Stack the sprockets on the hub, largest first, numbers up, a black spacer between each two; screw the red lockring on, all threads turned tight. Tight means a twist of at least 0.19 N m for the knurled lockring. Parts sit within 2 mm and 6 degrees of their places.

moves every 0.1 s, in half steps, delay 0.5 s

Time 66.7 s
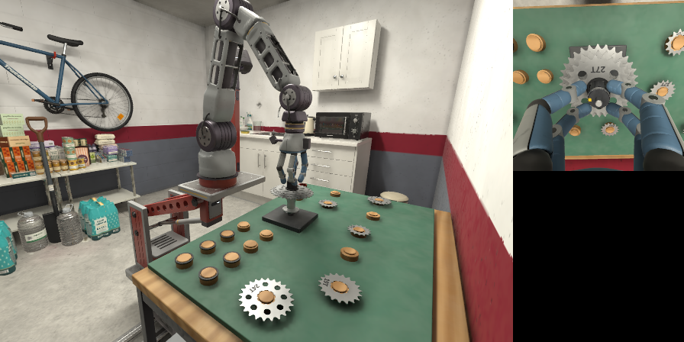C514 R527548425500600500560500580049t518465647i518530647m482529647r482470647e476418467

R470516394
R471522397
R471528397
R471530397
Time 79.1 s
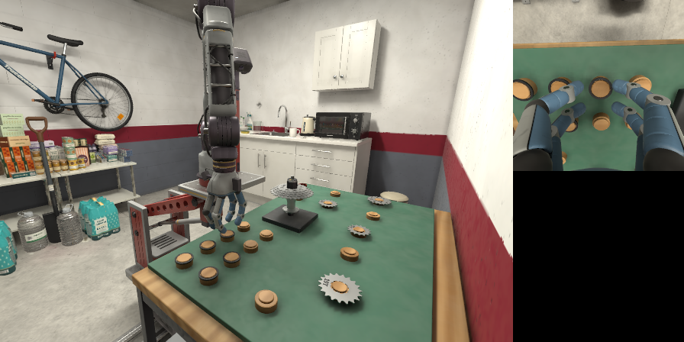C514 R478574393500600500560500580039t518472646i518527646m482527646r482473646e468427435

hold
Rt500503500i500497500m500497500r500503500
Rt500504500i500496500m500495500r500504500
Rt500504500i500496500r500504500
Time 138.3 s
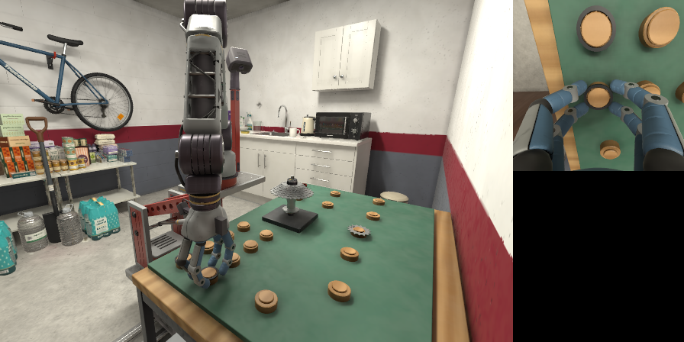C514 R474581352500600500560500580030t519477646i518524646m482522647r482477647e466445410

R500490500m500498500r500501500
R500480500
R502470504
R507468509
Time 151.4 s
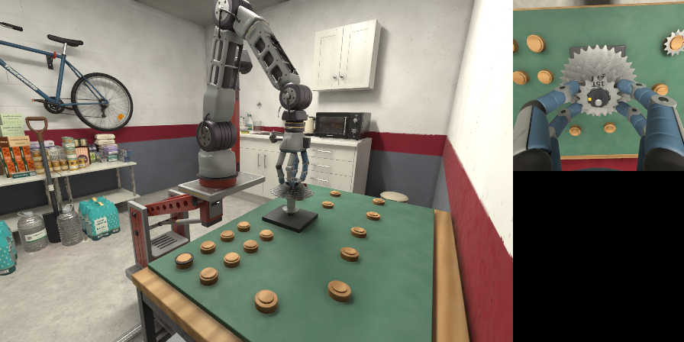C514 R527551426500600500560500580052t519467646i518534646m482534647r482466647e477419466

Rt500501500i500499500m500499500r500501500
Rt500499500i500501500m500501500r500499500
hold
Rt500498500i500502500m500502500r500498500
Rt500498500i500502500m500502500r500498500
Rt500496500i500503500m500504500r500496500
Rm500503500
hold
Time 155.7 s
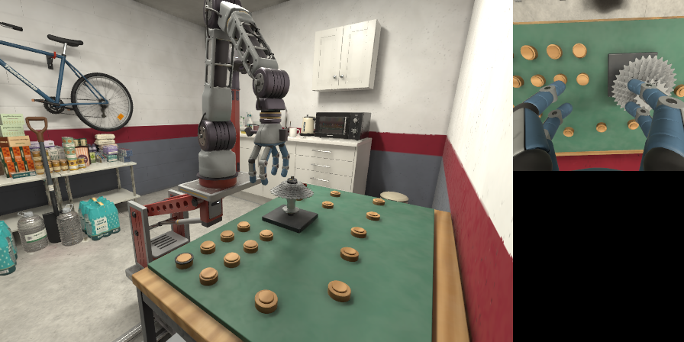C514 R506544407501600501560499580083t519447647i518547646m482547646r482453646e468417465

R425544434t500509489i500498499m500497499r500503499
R427546435t500508496m500499500r500501500
R426550437498500503500t500503503i500490497m500490497r500510497
R431552440t500495504i500499500m500499500r500501500
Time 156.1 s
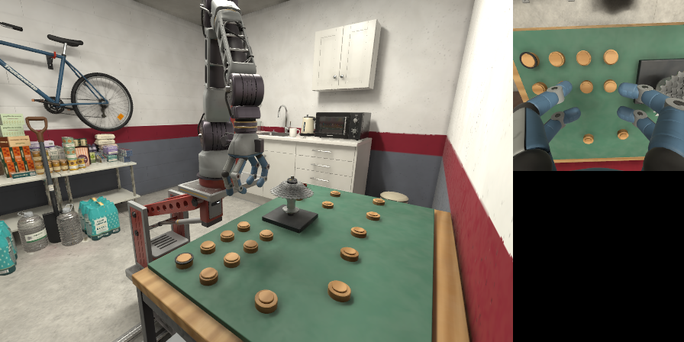C514 R490549394501600501560498580058t519458644i518532632m482532633r482468633e467420455

R437550446t500498497
R448548455t500503495
R459544464
R471538474
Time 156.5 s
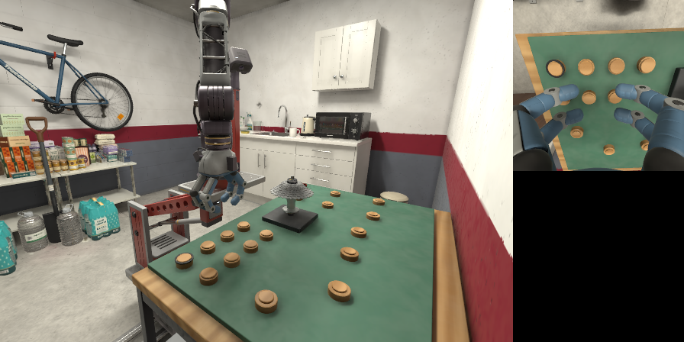C514 R474558380501600501560498580043t519469631i518528630m482529631r482471631e464425440

R481530484t500502500
R491520492
hold
hold
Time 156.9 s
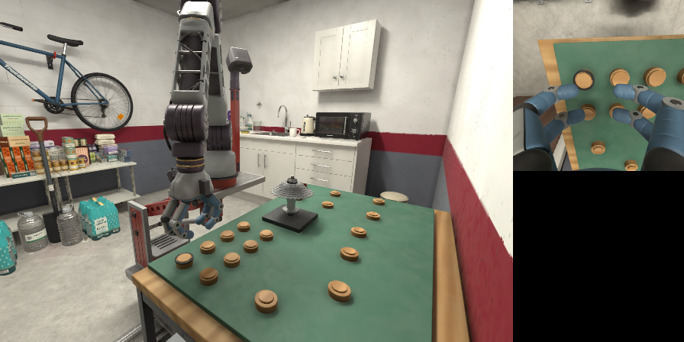C514 R461568369500600501560499580042t519469632i518527630m482527630r482473630e459432426

hold
R501510503
R501522503
R499534502
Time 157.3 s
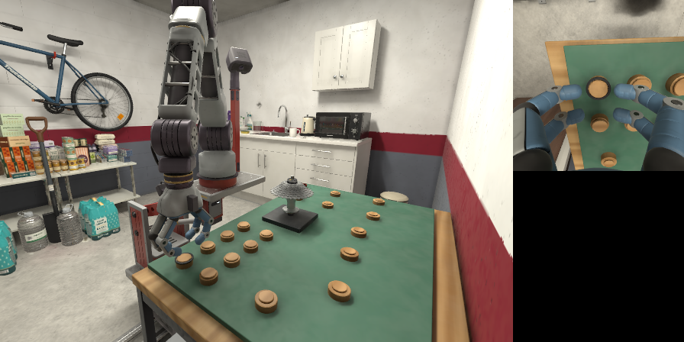C514 R457575365500600501560500580039t519472631i518527630m482527630r482473630e457436420

R499536502
R499532502
R501524503
R500514500
hold
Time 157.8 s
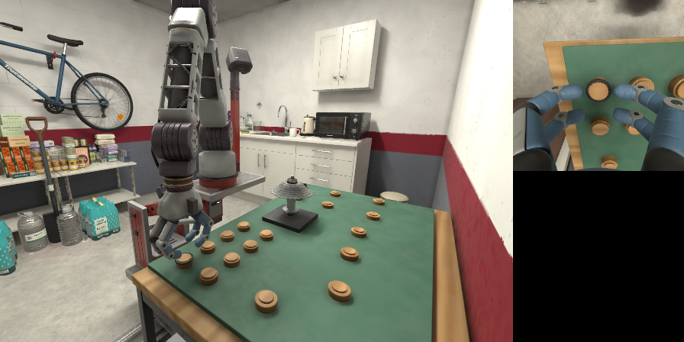C514 R457578365500600500560500580038t519473631i518527630m482527630r482473630e457438417

hold
Rt500502500i500499500m500498500r500502500
Rt500505500i500495500m500495500r500505500
Rt500508500i500492500m500492500r500508500
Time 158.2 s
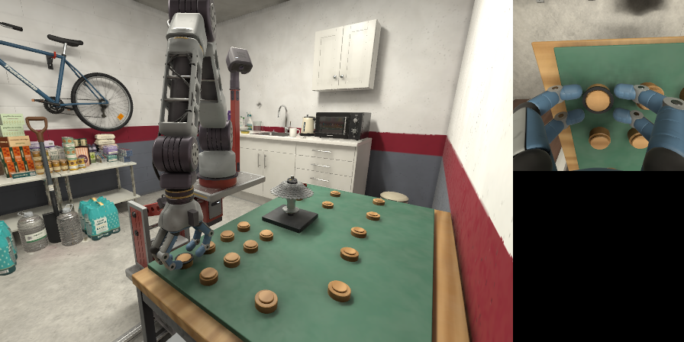C514 R457584365500600500560500580038t519473631i518527630m482527630r482473630e457441414

Rt500510500i500489500m500489500r500511500
Rt500498500i500499500m500499500r500501500
Rt500498498i500498498m500497498r500502498
Rt500499498i500497497m500497497r500503497
Rt500502499i500497498m500496498r500504498
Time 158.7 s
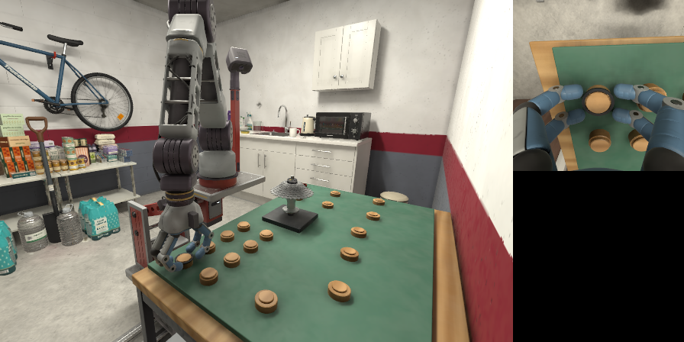C514 R457584365500600500560500580036t519475631i518526630m482526630r482474630e457441414

hold
Ri500498500
hold
R500498500
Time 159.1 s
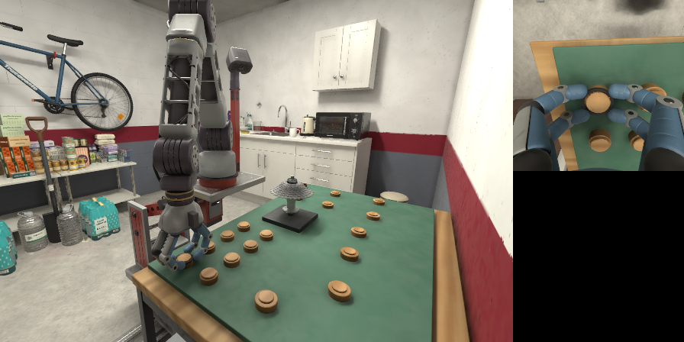C514 R457584365500600500560500580027t519478631i518521630m482520631r482479631e457441414

R500490500
R501482503m500499500r500502500
R504472505t500502500i500496499m500498500r500503500
R511466509
R525460520
R541458533
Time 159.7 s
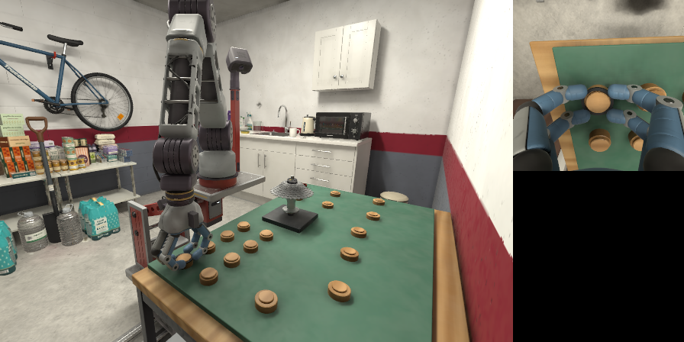C514 R457584365500600500560500580024t519479630i518519629m482518629r482481629e457441414

R557454548
R568450557
R575450566
R578450568
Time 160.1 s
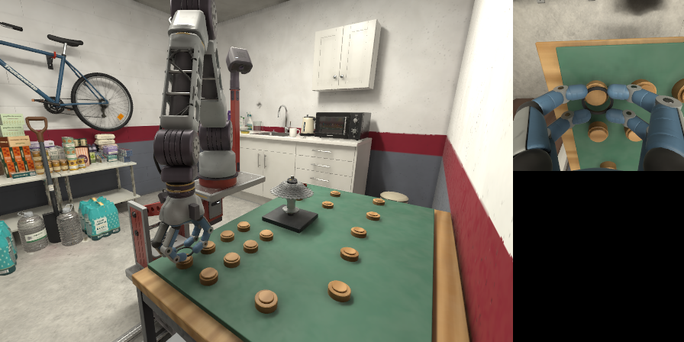C514 R458579366500600500560500580024t519480630i518519630m482517629r482481630e458438418

R582452570501500498500t500503499r500504499
R584454571i500495498m500497499r500505498
R583458572t500503498
R584460571
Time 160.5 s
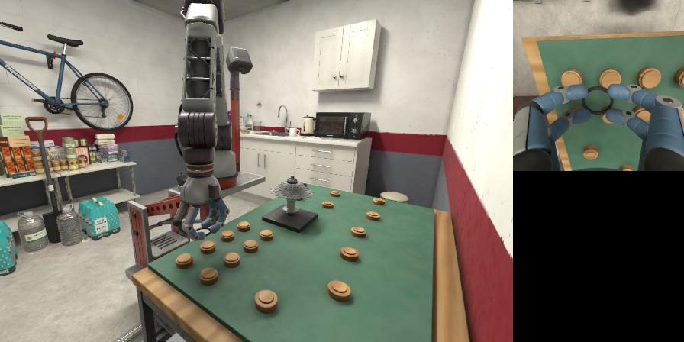C514 R468570375499600500560500580023t519480630i518519630m482517630r482481630e463430429

R585460572
R587462573
R586466574
R586470574
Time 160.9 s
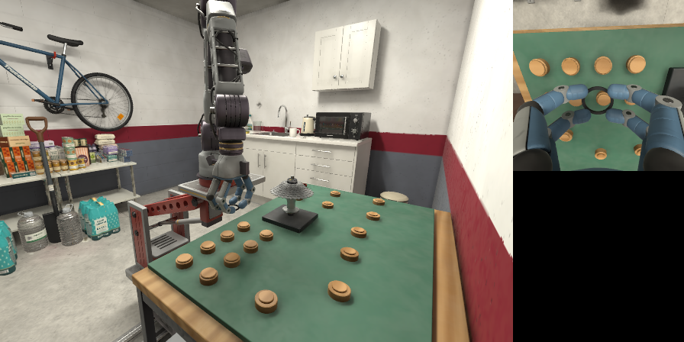C514 R485560389499600500560501580023t519480630i518519630m482517630r482482630e468423445

R584474571
R579478566
R567488556
R554500546
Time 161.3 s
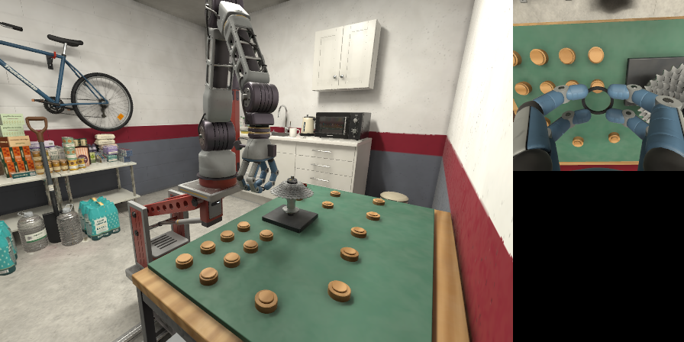C514 R502552404499600500560501580023t519480630i518519630m482517630r482482630e471419459

R537512531
R525516520t500501499i500496499m500499499r500503499
R511512509
hold
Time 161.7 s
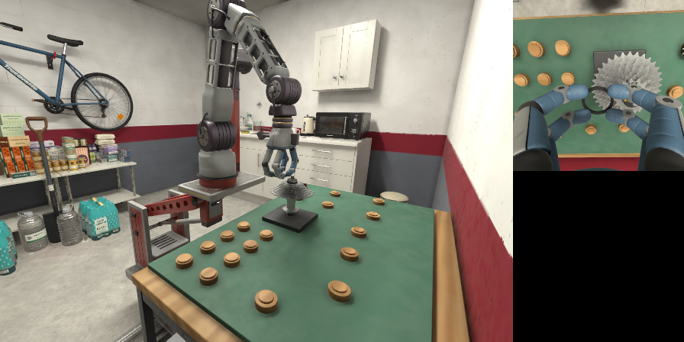C514 R518546418499600499560501580023t519480630i518519630m482517630r482482630e472418467

hold
hold
R502508501
R502514501
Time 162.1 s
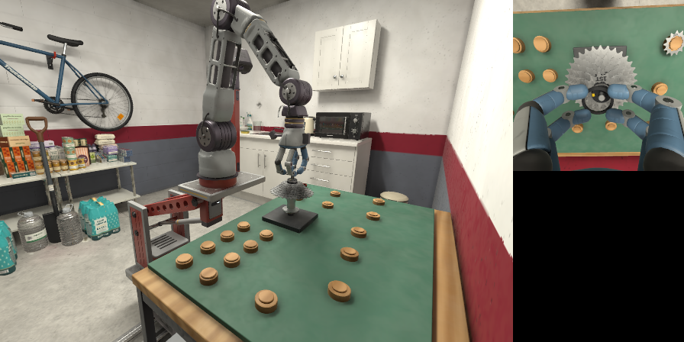C514 R526547426499600500560501580023t519480630i518519630m482517630r482482630e476418468

R502518501
R500516500
R500518500
R500518500
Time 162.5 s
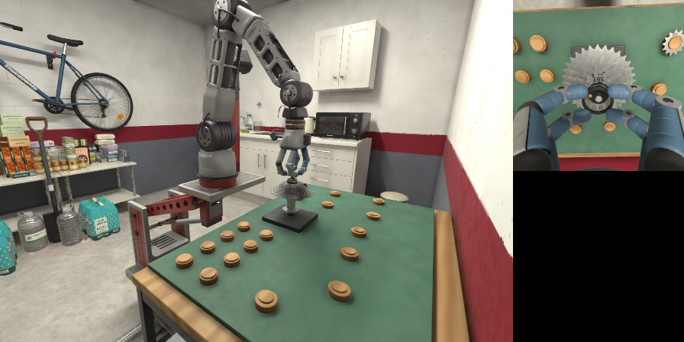C514 R527548426500600500560500580023t519480630i518519630m482517630r482482630e476418468

R500514500
R500508500i500497499r500502500
R500504500t500501500i500499500m500499500r500501500
Rt500499500i500501500m500501500r500499500
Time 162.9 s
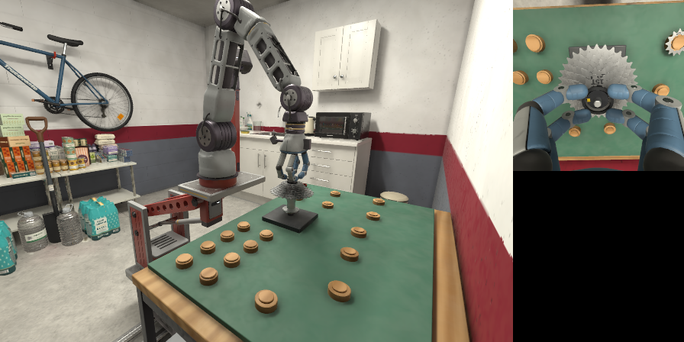C514 R527552426500600500560500580023t519480630i518519630m482517630r482482630e478419466

hold
Rt500498500i500501500m500502500
Rt500498500i500502500m500502500r500498500
Rt500497500i500504500m500504500r500496500
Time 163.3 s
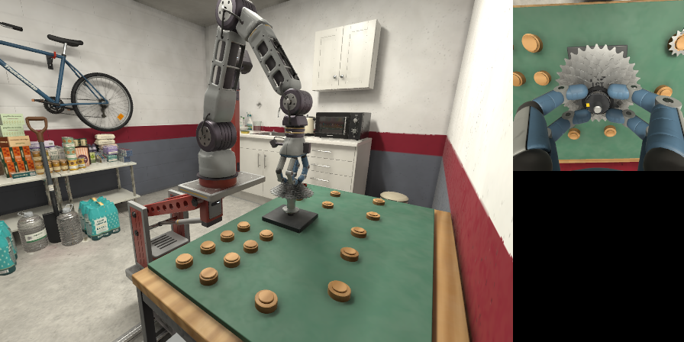C514 R527554426500600500560500580023t519480630i518519630m482517630r482482630e480420464

Rt500495500i500506500m500507500r500493500
hold
hold
hold
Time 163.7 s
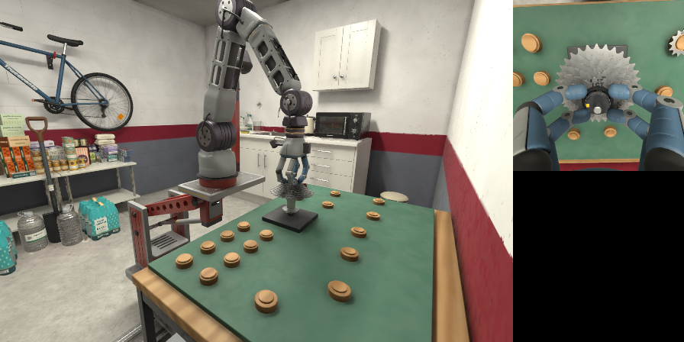C514 R527554426500600500560500580026t519478630i518520630m482519630r482481630e480420464

Rm500501500
hold
hold
hold
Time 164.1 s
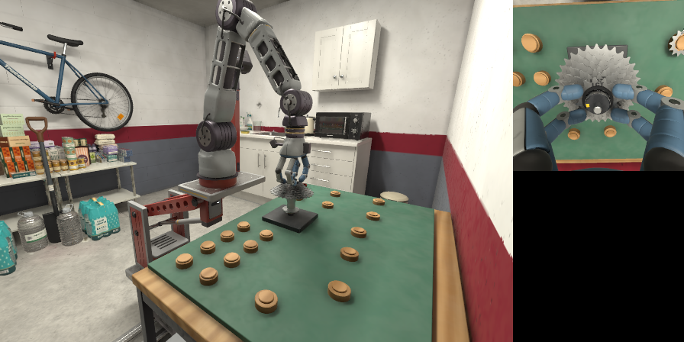C514 R527554426500600500560500580036t519474630i518526630m482525630r482475630e480420464

R500490500
R502478501t499499500i500502500m500502500r500498500
R502468508t499495500i500505500m500506500r500495500
R506466517t500493503i500508504m500509504r500492504
R513468540501498498500t500494503
R519478562501496498500
R525492587500492500500
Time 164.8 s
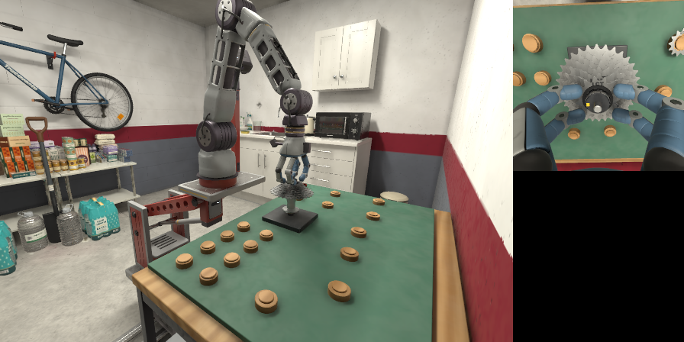C514 R527553426499600500560500580037t519473630i518526630m482526630r482474630e480419465

R529506599500486500500r500499501
R531520605502482501500
R529532603503478499500t500499501
R528548601503478499500
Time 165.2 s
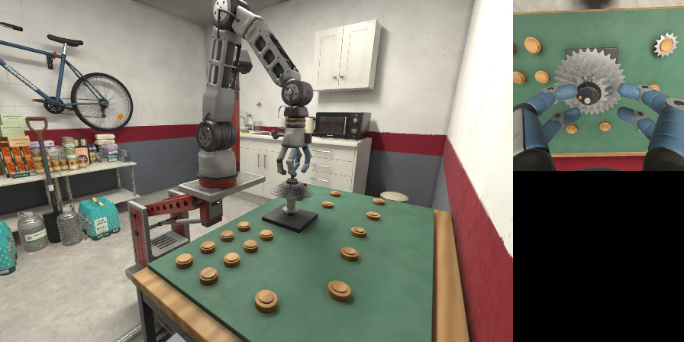C514 R529547432500600500560500580051t518466633i518534634m482534634r482466634e475418470

R527556595501478498500
R525568580500482500500
R519572565500486500500
R513570545503492499500
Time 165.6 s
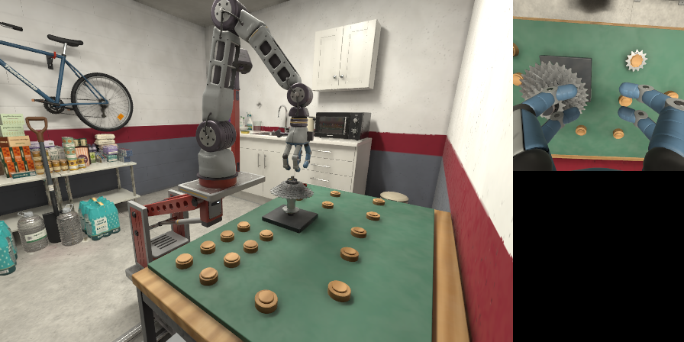C514 R535549454500600500550500587053t518466633i518534634m482535634r482465635e476417476

R509560528503494499500
R503548514
R501536505
R499518502
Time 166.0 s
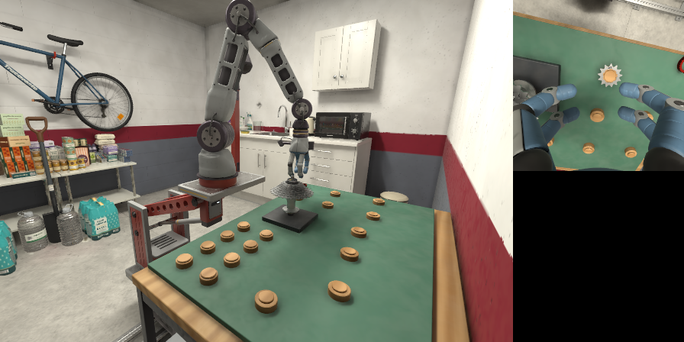C514 R540560469500600499539501592053t518465634i518534634m482535634r482465635e485419478

hold
R500500500
hold
hold
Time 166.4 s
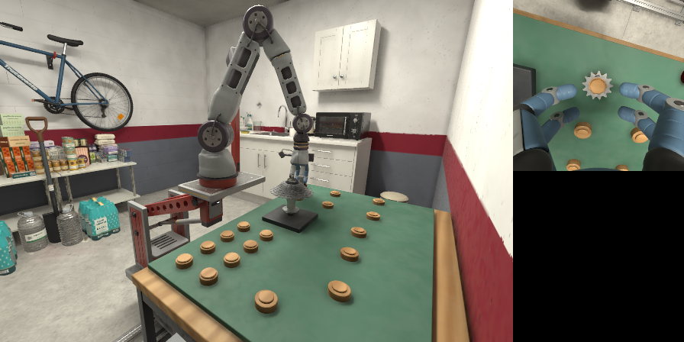C514 R541572474499600500535500594053t518465634i518534634m482535634r482465635e499424479

R500508500
R498516499
R499526497
R498532496498500499500
R499536497
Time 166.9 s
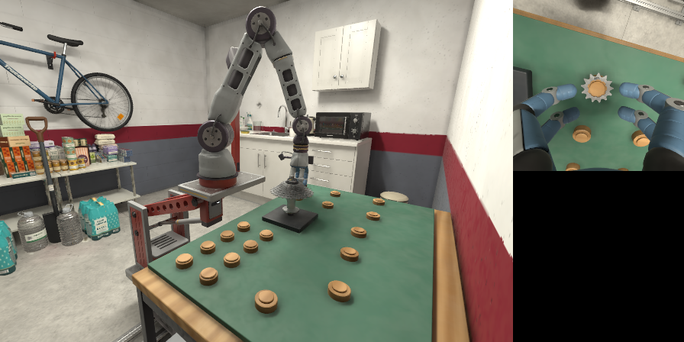C514 R541573475500600500536500593053t518465634i518534634m482535634r482465635e502425478

R498532499
R500526500
R500518500
R500510500
